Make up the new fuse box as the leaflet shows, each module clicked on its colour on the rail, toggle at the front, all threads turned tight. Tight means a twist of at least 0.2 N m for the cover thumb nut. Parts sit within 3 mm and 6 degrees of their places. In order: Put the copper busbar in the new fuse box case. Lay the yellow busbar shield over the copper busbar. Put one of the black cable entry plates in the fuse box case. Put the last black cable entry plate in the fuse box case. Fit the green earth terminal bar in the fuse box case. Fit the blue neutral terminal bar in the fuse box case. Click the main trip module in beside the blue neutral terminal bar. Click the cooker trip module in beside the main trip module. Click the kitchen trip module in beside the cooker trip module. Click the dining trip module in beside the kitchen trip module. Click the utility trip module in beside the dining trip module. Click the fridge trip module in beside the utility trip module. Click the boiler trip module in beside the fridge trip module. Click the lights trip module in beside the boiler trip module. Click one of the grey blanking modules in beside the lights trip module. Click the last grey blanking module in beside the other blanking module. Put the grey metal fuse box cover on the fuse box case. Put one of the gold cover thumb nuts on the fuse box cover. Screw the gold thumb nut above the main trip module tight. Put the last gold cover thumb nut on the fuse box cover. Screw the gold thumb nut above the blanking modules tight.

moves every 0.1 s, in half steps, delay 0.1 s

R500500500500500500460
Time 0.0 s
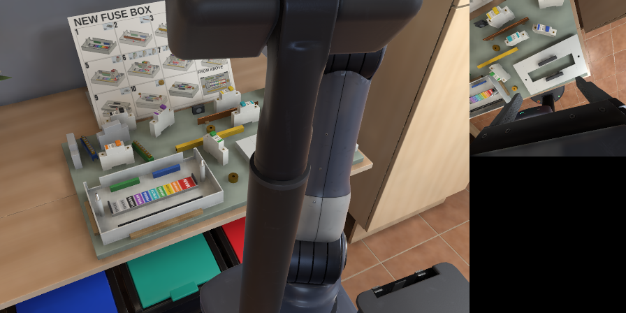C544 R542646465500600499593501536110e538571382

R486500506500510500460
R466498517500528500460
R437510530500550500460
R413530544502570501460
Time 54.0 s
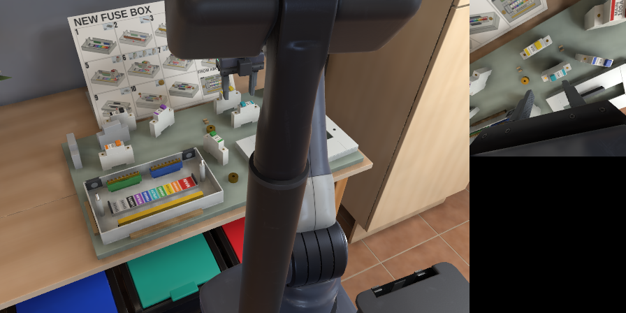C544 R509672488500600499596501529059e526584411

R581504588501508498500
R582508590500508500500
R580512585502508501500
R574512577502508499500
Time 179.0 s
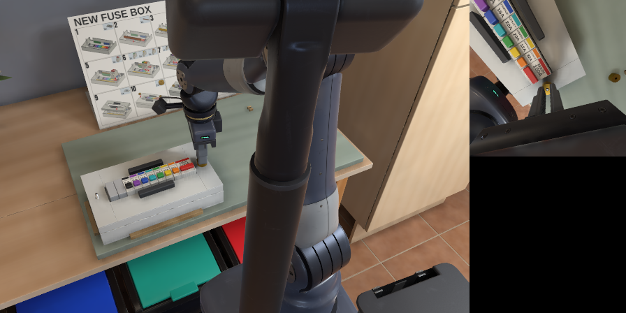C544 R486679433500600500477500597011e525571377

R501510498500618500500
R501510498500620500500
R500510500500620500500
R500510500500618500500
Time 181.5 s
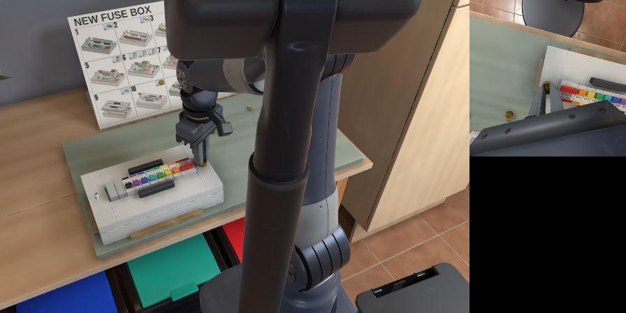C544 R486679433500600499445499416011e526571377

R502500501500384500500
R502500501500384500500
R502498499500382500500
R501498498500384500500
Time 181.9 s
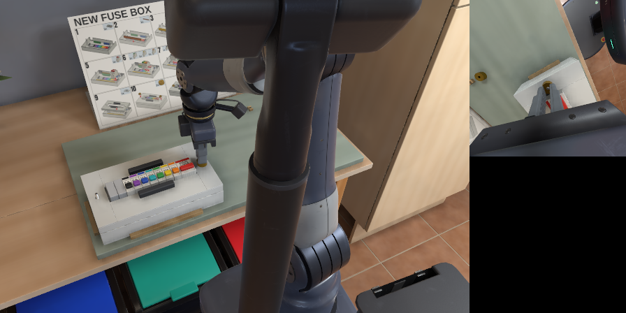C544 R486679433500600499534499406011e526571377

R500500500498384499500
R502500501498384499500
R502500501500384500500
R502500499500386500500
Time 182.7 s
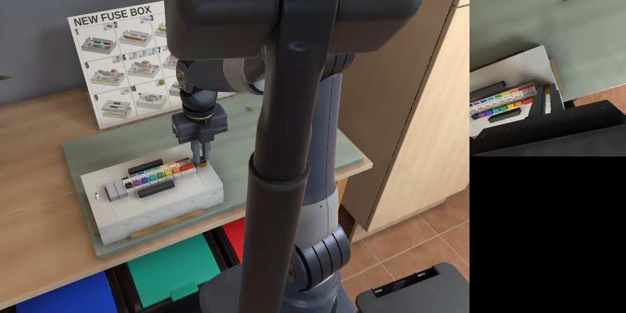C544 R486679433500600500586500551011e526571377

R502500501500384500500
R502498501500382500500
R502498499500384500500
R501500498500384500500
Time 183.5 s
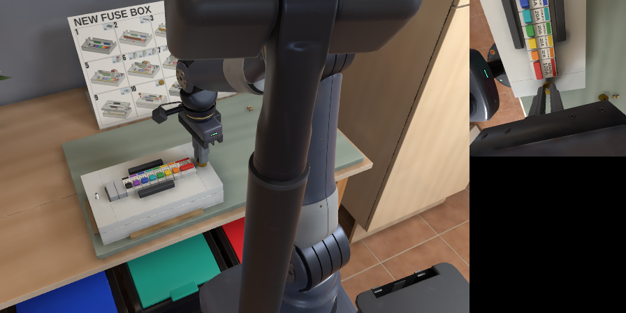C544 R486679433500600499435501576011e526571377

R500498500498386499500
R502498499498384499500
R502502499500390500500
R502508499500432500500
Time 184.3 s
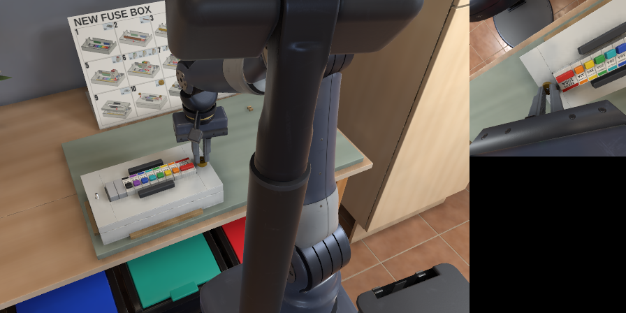C544 R486679433500600499402500483011e525571377

R502510501500620500500
R502510501500620500500
R500510500500620500500
R500510500501618498500
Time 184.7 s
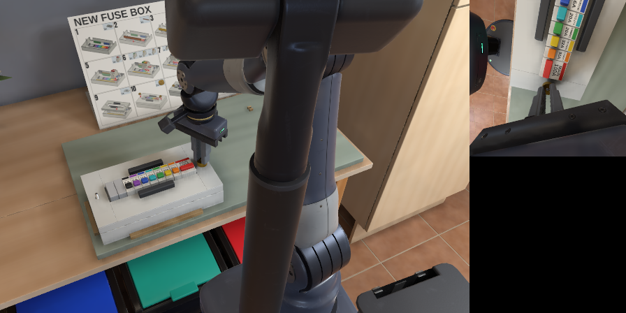C544 R486679433500600499422500563011e525571377

R501510498500618500500
R501510498500620500500
R501510498500620500500
R501510498500620500500
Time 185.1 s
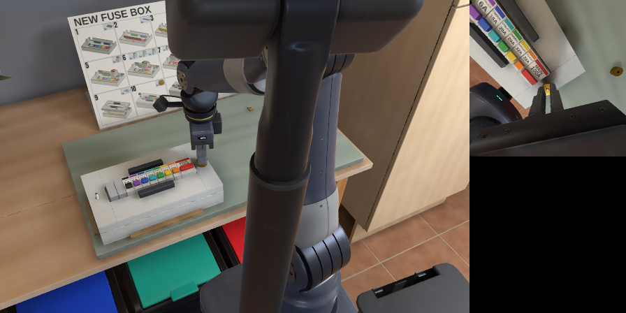C544 R486679433500600499498501600011e525571377

R501510498500620500500
R501510498500620500500
R500510500500618500500
R500510500500618500500
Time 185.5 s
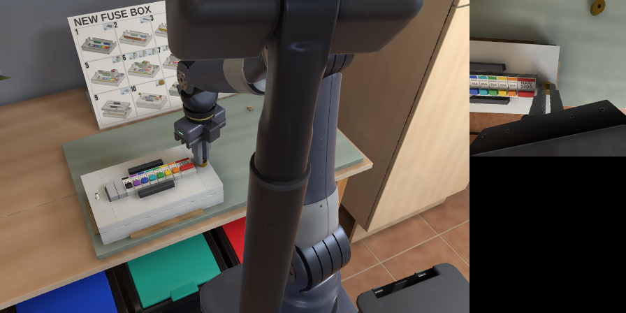C544 R486680433500600499576500565011e525571377

R500510500500620500500
R500510500500618500500
R500510500500618500500
R500510500500618500500
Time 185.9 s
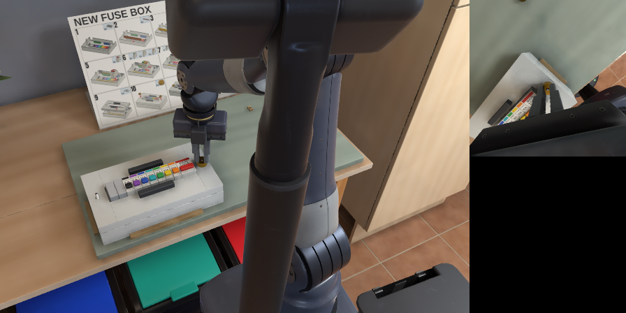C544 R486680433500600499600500494011e525571378

R500510500500618500500
R500510500500620500500
R500510500500620500500
R500510500500618500500
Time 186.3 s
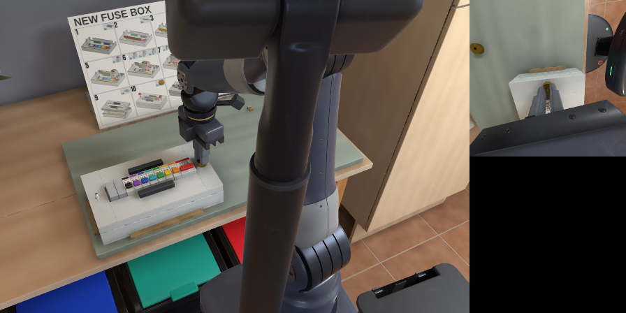C544 R486680433500600499550499414011e525571377

R500510500500620500500
R500510500500620500500
R500510500500612500500
R500510500500570500500
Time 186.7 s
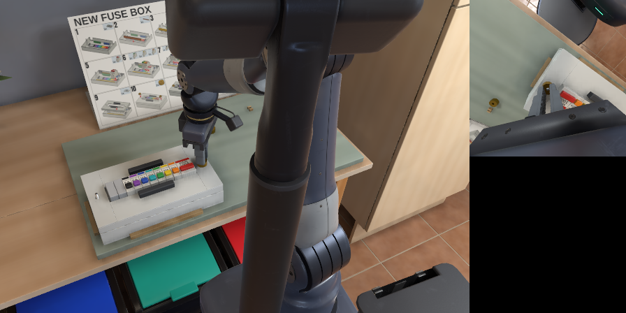C544 R486680433500600499466499406011e525571378

R500510500500526500500
hold
hold
R500502500
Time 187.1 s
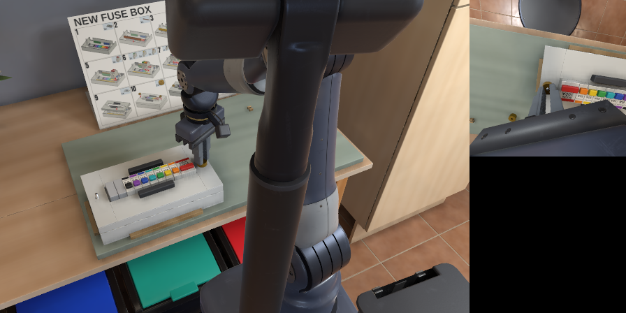C544 R486680433500600499439499421011e525571378

R500496500500494500500
R500494500500454500500
R502496499500410500500
R502500499500388500500
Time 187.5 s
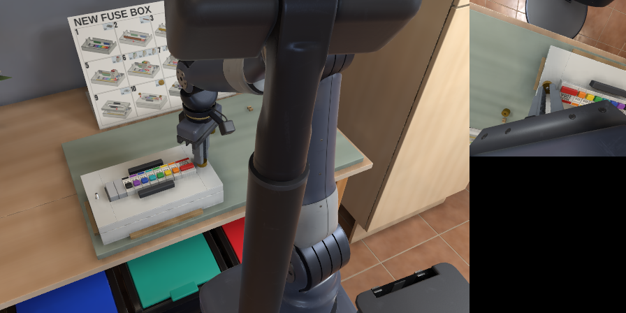C544 R486679433500600499460499409011e526571377

R502500501500384500500
R500500500500386500500
R500500500500386500500
R502500501500384500500
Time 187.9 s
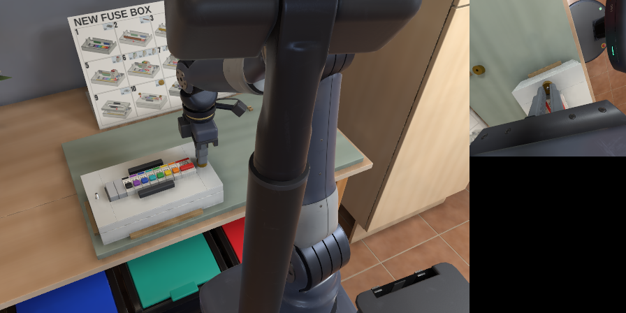C544 R486679433500600499543499410011e526571377

R502498501498384499500
R502498499498384499500
R501500498500386500500
R502500501500384500500
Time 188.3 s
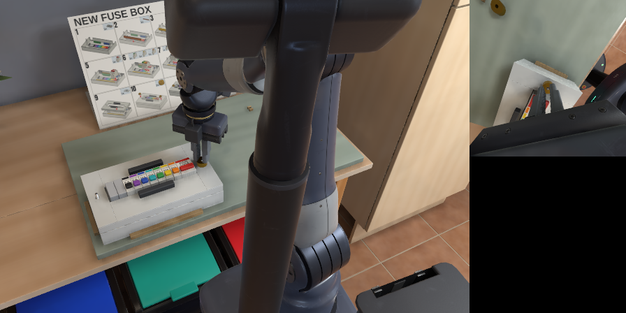C544 R486679433501600499597499475011e525571377

R502500501500386500500
R502500501500384500500
R501500498498384499500
R500500500498384499500
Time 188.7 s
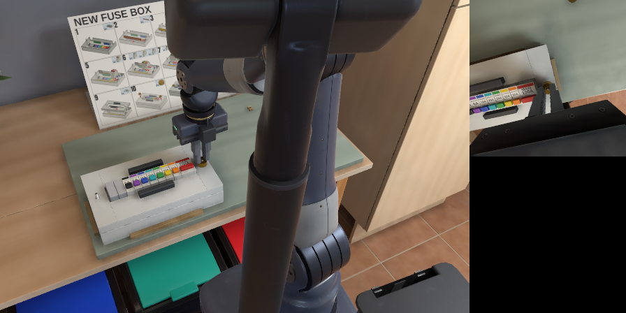C544 R486679433500600500581500558011e526571377

R502500501500384500500
R502500501500386500500
R502498499500384500500
R501498498500386500500
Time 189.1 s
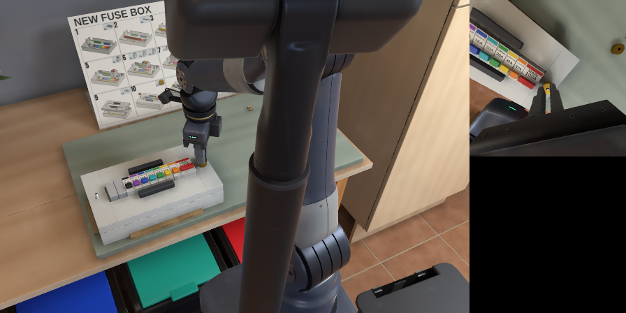C544 R486679433501600499518501598011e525571377

R502500501500384500500
R502500501500384500500
R502500501498386499500
R501500498498384499500
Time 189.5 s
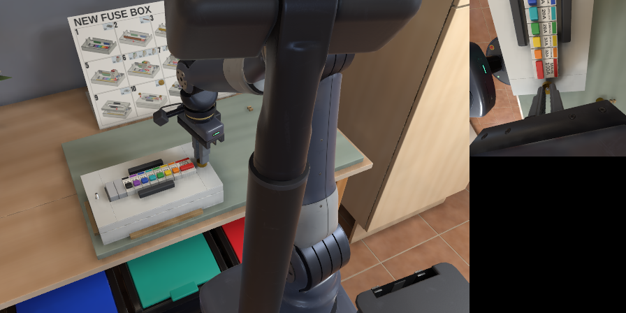C544 R486679433500600499429501570011e526571377

R500500500500384500500
R502498501500384500500
R502500501500392500500
R502508499500434500500
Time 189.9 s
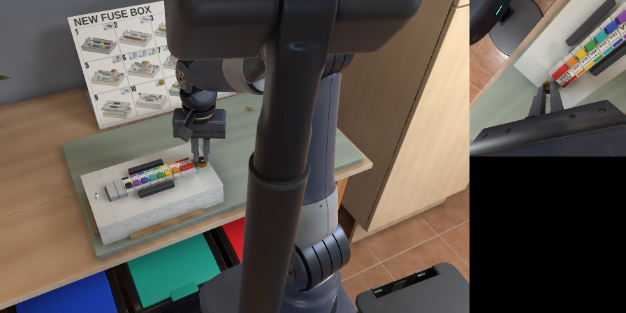C544 R486679433501600499400501492011e525571377

R502512499500482500500
R502510499500540500500
R502510499500586500500
R502510499500606500500
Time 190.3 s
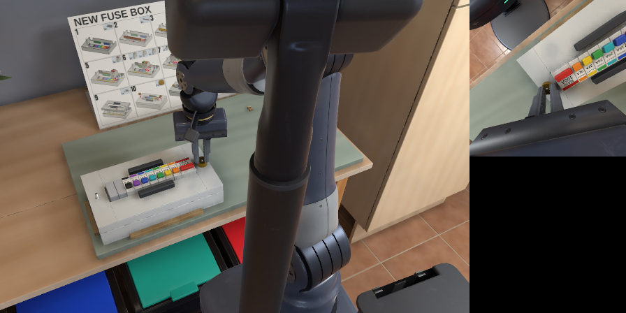C544 R486680433500600500401500484011e525571378

R500510500500610500500
R500510500500610500500
R500510500500608500500
R500510500500610500500
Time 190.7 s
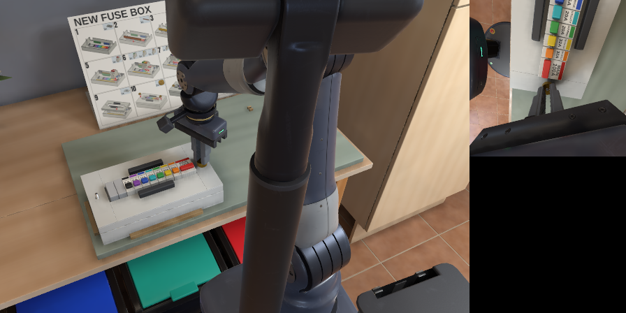C544 R486680433500600500419500559011e525571377

R501510498500610500500
R501510498500610500500
R501510498500608500500
R501510498500610500500
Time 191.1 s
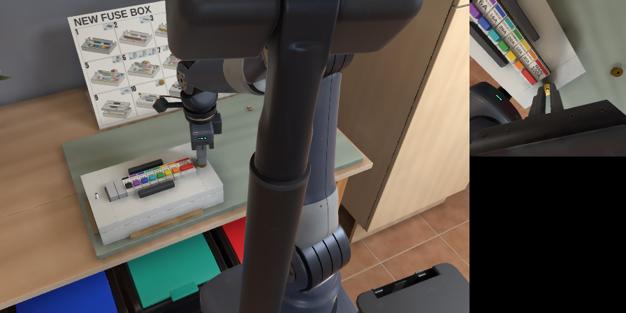C544 R486680433500600500486500599011e525571377

R501510498500610500500
R501510498500608500500
R501510498500608500500
R500510500500610500500
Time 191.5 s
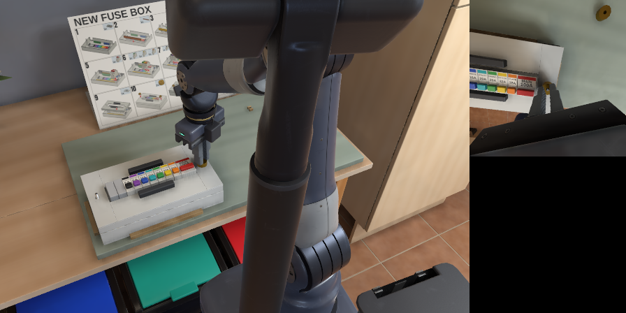C544 R486680433500600500569500572011e525571378

R500510500500610500500
R500510500500608500500
R500510500500608500500
R500510500500610500500
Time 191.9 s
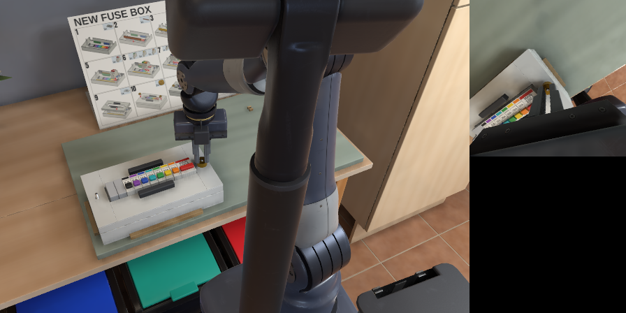C544 R486680433500600499600500500011e525571378

R500510500500602500500
R500510500500564500500
hold
R502510501501506498500
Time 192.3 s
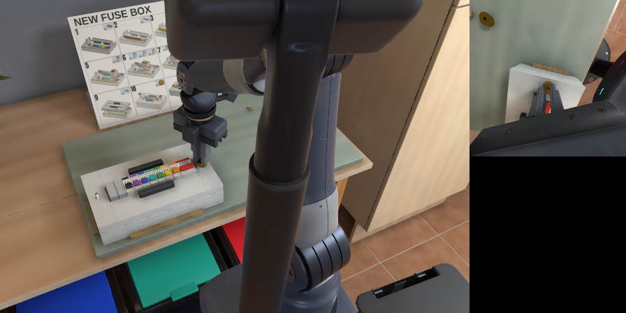C544 R486680433500600499584500446011e525571378

hold
hold
R502502501
R502498501500502500518
R502496501
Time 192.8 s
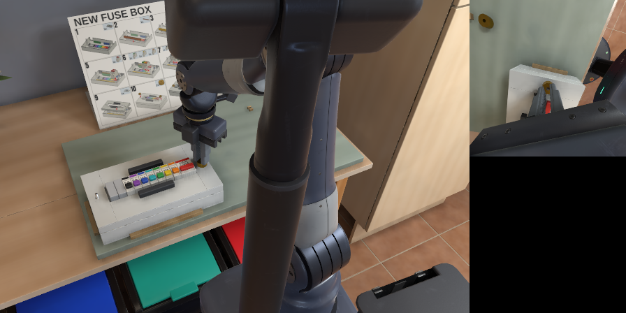C544 R486680433501600499584499445011e525571377

R502496499500500500500
hold
R502500501
R502508501
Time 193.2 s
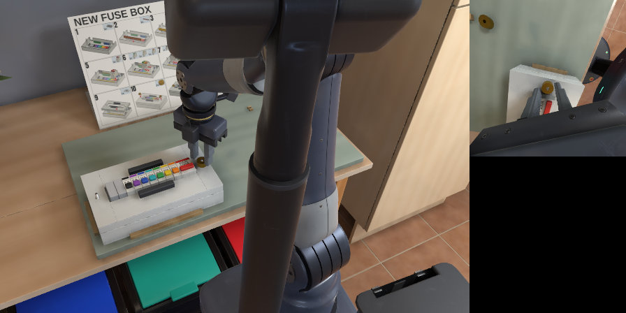C544 R486679433501600499584499445029e525571377

R500514500
R500514500
R502510501
hold
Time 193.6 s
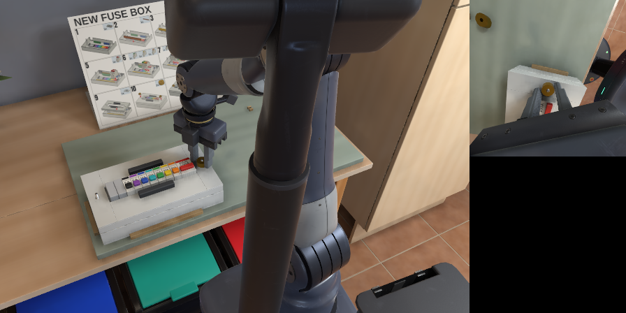C544 R486682433501600499583499445029e524571378

R502500499500500500471
hold
hold
R500500500
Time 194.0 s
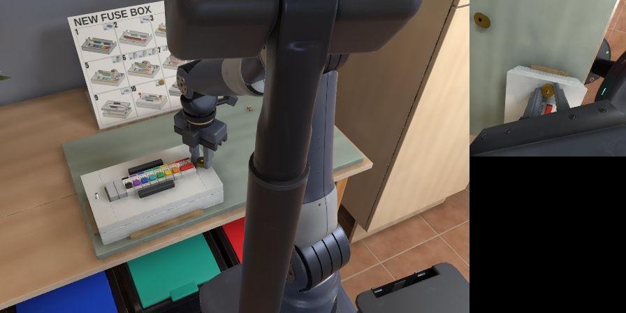C544 R486682433501600499583499445024e524571379

R500500500500506500500
R500500500500540500500
R500500500500578500500
R500500500500596500500
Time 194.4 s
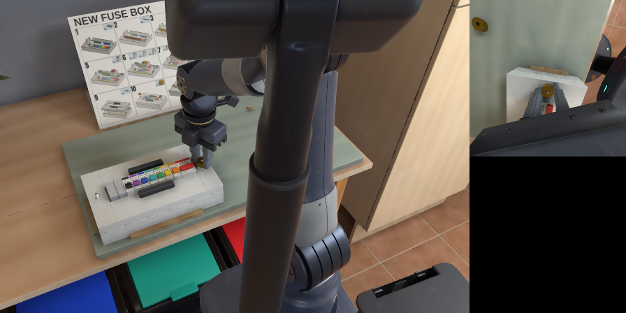C544 R486682433501600499576499435023e524571379

R500500500500590500500
R502500501502558501500
R502500501
R502500501500504500500
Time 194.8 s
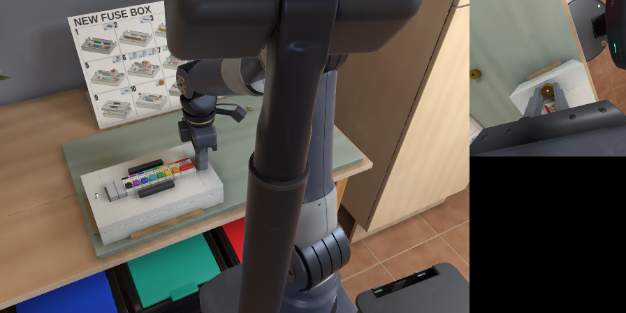C544 R486682433501600499527499404023e524571379

hold
R500500500500506500500
R500500500500524500500
R502500501500538500500
